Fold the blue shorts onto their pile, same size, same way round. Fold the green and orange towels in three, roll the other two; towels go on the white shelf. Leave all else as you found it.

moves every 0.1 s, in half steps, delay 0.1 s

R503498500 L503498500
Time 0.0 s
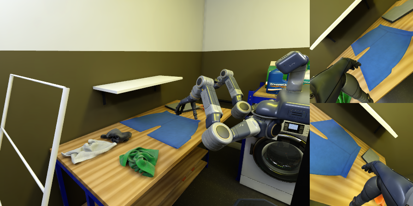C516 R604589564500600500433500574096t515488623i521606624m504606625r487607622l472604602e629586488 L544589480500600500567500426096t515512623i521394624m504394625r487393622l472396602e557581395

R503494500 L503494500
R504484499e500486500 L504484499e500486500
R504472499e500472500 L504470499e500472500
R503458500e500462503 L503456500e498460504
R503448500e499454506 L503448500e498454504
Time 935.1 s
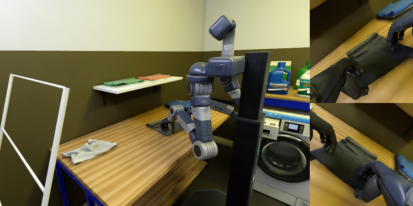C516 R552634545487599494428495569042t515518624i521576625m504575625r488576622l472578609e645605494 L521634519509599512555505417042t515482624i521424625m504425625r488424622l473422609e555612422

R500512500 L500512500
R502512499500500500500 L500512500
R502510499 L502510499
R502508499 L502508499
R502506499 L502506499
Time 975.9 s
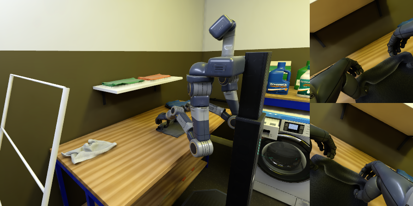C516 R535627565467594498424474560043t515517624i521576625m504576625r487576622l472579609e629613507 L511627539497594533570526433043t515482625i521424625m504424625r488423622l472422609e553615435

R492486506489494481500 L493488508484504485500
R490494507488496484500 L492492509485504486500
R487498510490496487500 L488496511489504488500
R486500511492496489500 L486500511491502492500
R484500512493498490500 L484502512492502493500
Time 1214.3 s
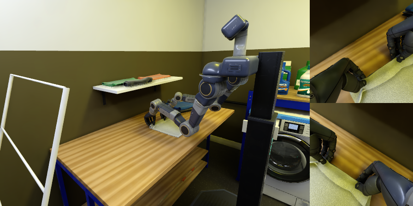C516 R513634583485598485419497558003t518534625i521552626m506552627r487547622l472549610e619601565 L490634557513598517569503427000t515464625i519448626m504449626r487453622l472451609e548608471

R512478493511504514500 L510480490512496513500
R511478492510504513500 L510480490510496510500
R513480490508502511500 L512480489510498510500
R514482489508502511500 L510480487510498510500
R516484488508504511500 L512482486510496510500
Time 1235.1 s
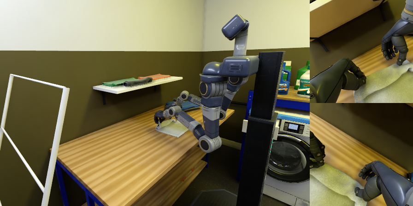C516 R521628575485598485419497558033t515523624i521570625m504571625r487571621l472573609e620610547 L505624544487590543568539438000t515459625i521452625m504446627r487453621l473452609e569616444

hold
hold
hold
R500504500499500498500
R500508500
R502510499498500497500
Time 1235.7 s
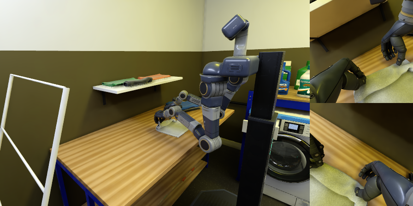C516 R521629575487598483418499558033t515523624i521571625m504571625r487571621l472573609e619609548 L505624544487590543568539438000t515459625i521452625m504446627r487453621l473452609e569616444

R502514499498500494500
R500516500498498494500
R499516498496498495500
R499516498496498495500
R502514499496498495500
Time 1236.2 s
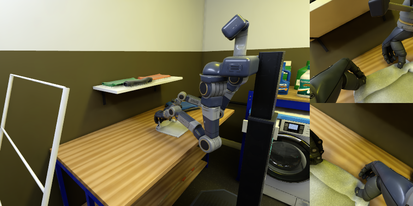C516 R521634575492598480418505557033t515523624i521571625m504571625r487571621l472573609e617609549 L505624544487590543568539438000t515459625i521452625m504446627r487453621l473452609e569616444

R502512499
R502508499499500498500
R502506499499500498500t501500501
hold
hold
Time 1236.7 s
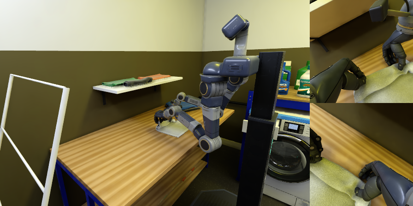C516 R521635575494597478418508556033t515523624i521571625m504571625r487571621l472573609e617608550 L505624544487590543568539438000t515459625i521452625m504446627r487453621l473452609e569616444

hold
Rt500505500i500498500m500496500r500496500l500495500
Rt500506500i500497501m500495500r500495500
Ri500497500m500495500r500495500l500495500
Rt500507499i500496500m500495500r500495500l500495500
Rt500507499i500495500m500495500r500495500l500495500
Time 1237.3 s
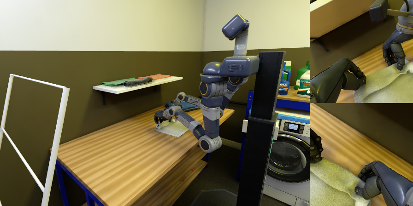C516 R521635575495597478418508556025t515526625i521567625m504565625r487565621l472567609e617608550 L505624544487589543568539438000t515459625i521452625m504446627r487453621l473452609e569616444

Rt500504499m500495500r500495500l500495500
Rt500501500i500495500m500495500r500495500l500495500
Ri500495500m500495500r500495500l500495500
Ri500495500m500495500r500495500l500495500
Ri500494500m500495500r500495500l500495500
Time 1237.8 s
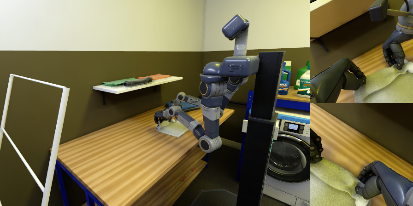C516 R521635575494597478418508556017t516526625i521559626m504557626r487557622l472558609e617608550 L505624544487590543568539438000t515459625i521452625m504446627r487453621l473452609e569616444

Ri500494500m500494500r500495500l501495500
Ri500494500m500494500r500495500l501495500
Ri500493499m500494499r500495500l500495500
Ri500493498m500494499r500494500l500495500
Rt499505499i500497499m500499499
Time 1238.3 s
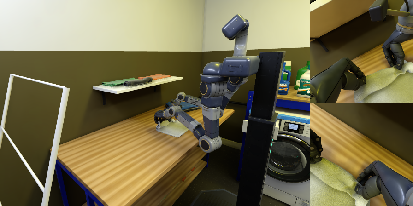C516 R521635575494597478418508556008t516526625i521550625m504549626r487549622l472550609e617608550 L505624544487590543568539438000t515459625i521452625m504446627r487453621l473452609e569616444

Rt500516496i499495498m500497498
Rt502527492i498490496m500495497
Rt502531488i498486494m500493496
Rm501492496
Rt503529488i498485493
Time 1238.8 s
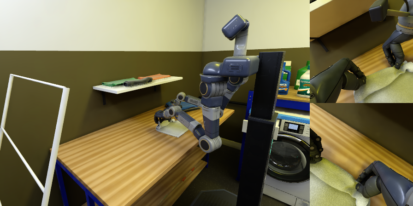C516 R521635575494597478418508556001t516533624i523548625m504549625r487547622l472549609e617608550 L505624544487590543568539438000t515459625i521452625m504446627r487453621l473452609e569616444

Rm501491496
hold
Rt502529488
Ri497485493m501491496
Rt502530488
Ri497484493m502491496
hold
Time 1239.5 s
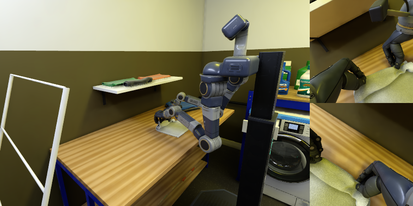C516 R521635575494597478417507556001t516533624i520549625m503548625r487547622l472549609e617608549 L505624544487590543568539438000t515459625i521452625m504446627r487453621l473452609e569616444

Ri498483492
Rt502532487
hold
R504500499502502503500
R504496502506502508500t502531487
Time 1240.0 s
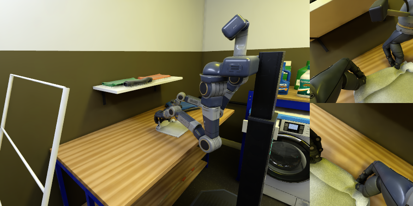C516 R521635575493598479418506557001t517533625i521548625m507548626r487547622l472549609e617609549 L505624544487590543568539438000t515459625i521452625m504446627r487453621l473452609e569616444

R505492504511504514500
R506488505513504518500
R507484502513504518500
R509482498512504516500
R510482493511504514500
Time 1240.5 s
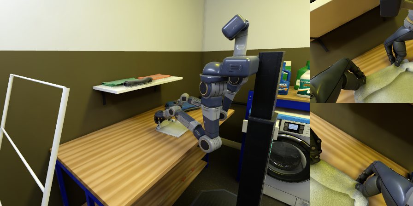C516 R522632576479597490420488559001t517533625i521549625m507548626r487547622l472549609e624612543 L505624544487590543568539438000t515459625i521452625m504446627r487453621l473452609e569616444

R512482489508504514500
R515482486508504514500
R516482485510504513500
R516484485510504513500
R516486485511504514500
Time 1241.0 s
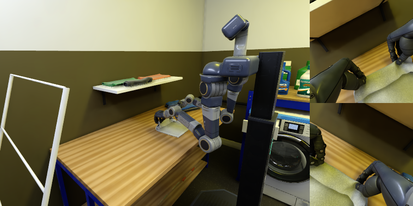C516 R525627573466594499425473560000t517533625i521549625m507548626r487547622l472549609e631615534 L505624544487590543568539438000t515459625i521452625m504446627r487453621l473452609e569616444

R515490486511502514500
R515492486510502513500
R514494489507502510500
R511496492505502506500
R506498495
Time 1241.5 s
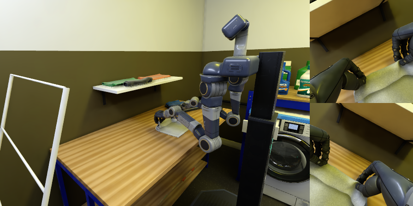C516 R528625571457590507430461559000t517533625i521549625m507548626r487547622l472549609e638616525 L505624544487590543568539438000t515459625i521452625m504446627r487453621l473452609e569616444

hold
hold
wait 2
R505498496502500503500 L504498495502498503500
R507496492504502505500 L507498492505498504500
R510496490505502506500 L510498490505498504500
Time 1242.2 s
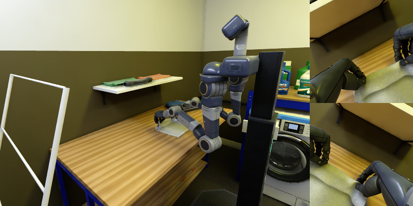C516 R528625570455589509430459559000t517533625i521549625m507548626r487547622l472549609e639616523 L505624544485589543568541439000t515459625i521452625m504446627r487453621l473452609e569616442

R512496489504502509500 L512500489505498506500
R514498489504502509500 L513500488508498507500
R516500488506502508500 L515500486509498508500
R516502488507502510500 L516500488509498508500
R513502488507502510500 L516502488508498507500
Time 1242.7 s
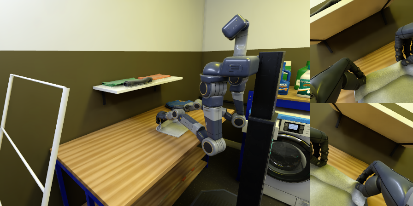C516 R531624568449585514435451558000t517533625i521549625m507549626r487547622l472549609e645615515 L508624541479585549566549444000t515459625i521452625m504446627r487453621l473452609e571615433

R513502488506502508500 L513504488508498507500
R513504488505502506500 L513504488508498507500
R513506490505502506500 L512506489506498505500
R512508489505502506500 L513508490506498505500
R510508490502502506500 L510508493504498505500
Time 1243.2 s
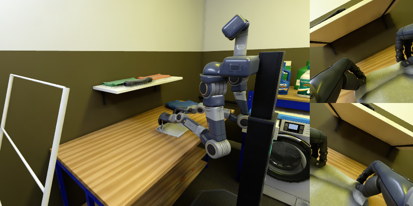C516 R535625565443580519440444557000t517534624i521549625m507549626r487547622l472549609e650613508 L511625538473580554564557448000t515459625i521452625m504446627r487453621l473452609e573613426

R507504492504502505500 L508506494502498503500
R503502498502500503500
hold
R502500499
hold
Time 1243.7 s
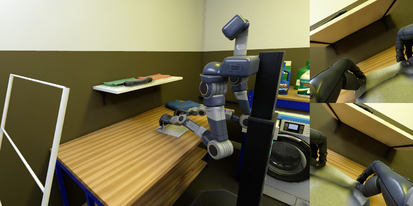C516 R535626564441578521442441556000t517534624i521549625m507549626r487547622l472549609e651612506 L512627538471578555564559450000t514459625i521452625m504446627r487453621l473452609e574613424

hold
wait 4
R503500498 L505500496
R505502496501500502500 L506502495501500502500
R508504494502502503500 L508504494502500503500
R510508493502502503500 L508508494502500503500
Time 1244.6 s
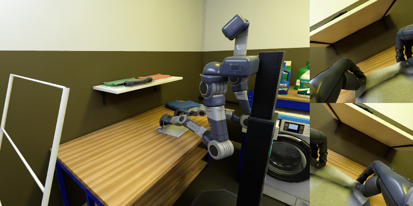C516 R536627563440577522443440556000t517534624i521549625m507549626r487547622l472549609e652612504 L513627537470577556563560451000t514459625i521452625m504446627r487453621l473452609e575612423

R510510493502500503500 L507508492504498502500
R508510494502500503500 L507510492504498502500e504496489
R506510495502502503500 L508510494502500503500
R506510495502502503500 L508510494502500503500
R506510495502500503500 L506510495
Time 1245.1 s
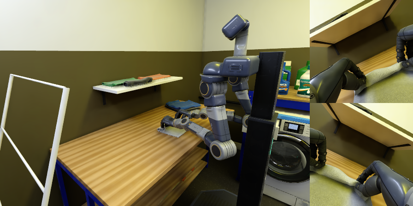C516 R538630562439575524445437555000t517534624i521549625m507549626r487547622l472549609e652610499 L515630535468575558562563453000t514459625i521452625m504446627r487453621l473452609e577611421

R505510494 L506510495502500503500
R505508496501500502500 L505510496
R503506498 L504508499
hold
R502500499
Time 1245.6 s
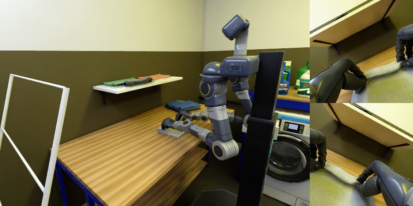C516 R539632561438574525446436555000t517534624i521549625m507549626r487547622l472549609e652609497 L515632535467574559561564453000t514459625i521452625m504446627r487453621l473452609e578611420

L502498499
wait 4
R500498500
hold
hold
hold
R505498496t501527489i498486493m498492495r500503500l499502500 L505498496t504474488i499512494m500510495r500497501l499497500
R508496494499500498500t500512496i499502500m497504498r500508500l498510501 L508496494499500498500t502491495i500496500m500499497r499488501l497490501
R510494490496498495500t499494500i500516501m498519501r499518501l499521501 L510494493496500495500t501512499i501483501m500487499r499479501l498481501
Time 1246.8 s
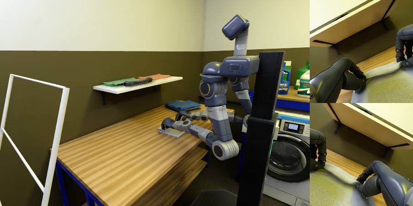C516 R539632561438574524446436555001t516534624i521550626m506549626r487548622l472550609e653609497 L516632535467574558561564453000t514459625i520451625m504445627r487451622l472450609e579611420

R512494489494498492500t499487500i500520500m498520500r500519500l501522500 L513492490494502492500t500521500i500481501m500487499r500479500l500481500
R513490488493498490500t499484501i500521499m499516499 L516490488491502492500t500523501i500478500m500485499r501487499
R515488486490498487500t499491500i500510499m499508499r501510499l501507499 L516488488487504490500t500511501i500484499m500489499r501494499l501492499
R513488490489496486500t500497500i500502500 L512488489486504488500i500488498m501492498l501495499
R508488494491496484500m500501500 L508488494486504488500m501497499l501497500
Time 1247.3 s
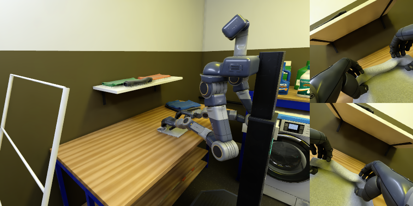C516 R542630558445581518439446558037t515521624i521574625m504572625r487571621l472574609e657609502 L520630532475581552565554447040t515480624i521425625m504424625r487428622l472427609e575610417

R503486498490496483500i500499500 L503486498485504486500t500499500i500497500
R500484503486496481500 L498484501484504485500i500500501m500502501
R497482502486494481500 L498482504483506483500i500502501m500503500
R497482502486494481500 L498482504483506483500i500503501m500504500
R495484504487494480500 L498484504484506485500i500504501m500504500
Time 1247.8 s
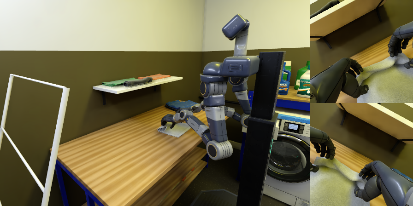C516 R543626557459591505428464560037t515521624i521572625m504572625r488573621l472575609e650613511 L520626531490591540569535437041t515479625i521423625m504424625r487428622l472425609e571613426

R495486504487494480500 L496486505484504485500
R495490504486496481500 L496488505483504483500i500503500m500503500
R496492505487496482500 L496492505484506485500
R496494505490496487500 L494496505489504488500i500502500
R494498505495498494500 L494498505494502495500m500500501
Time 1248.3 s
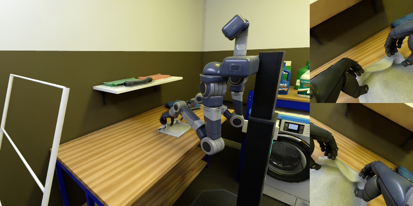C516 R542624558476597492421485560037t515521624i521572625m504572625r488573621l472575609e638616523 L519624532505597525569515430036t515479625i521427625m504429625r487428622l472425609e569616442

R492500506498500494500 L494498505496502498500
R490498507498498497500 L490498507496500498500
R490498510498498497500 L487500510496500495500
R488500514498500497500 L487500512496500495500m500499500
R485500514496500495500 L485500514496500498500
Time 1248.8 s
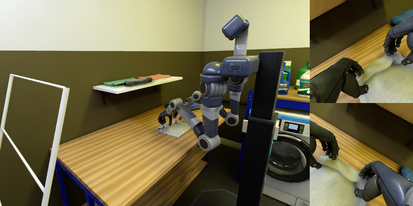C516 R539624561480597489420491559037t515521624i521572625m504572625r488573621l472575609e633616528 L516624535509597521569509428036t515479625i521428626m504428626r487428622l472425609e568616450

R482500513496498495500 L484500515496502498500
R481500514498498497500 L482502516498502497500
R480502517498500497500 L480500517498500497500
R482500516498500497500 L482500516498500497500
R484500515498498497500 L484500515496502498500
